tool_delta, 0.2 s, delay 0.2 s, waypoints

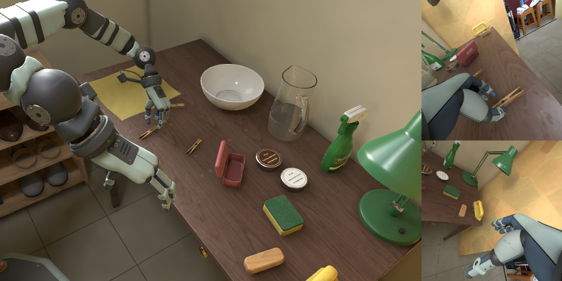R -77 485 368, 0 100 0, 99 0 -15, 81, tips 13 -10 103, 18 89 104, 3 90 105, -11 90 102. L -116 798 861, -20 94 -26, -78 1 62, 15, tips 13 -20 104, 13 -59 106, 5 -36 63, -9 -34 55. Camera 826, 5 70 71, 100 -8 0

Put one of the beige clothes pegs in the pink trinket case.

R500500500 L497500509500501501500t500500500i500500499m500500500r500500500
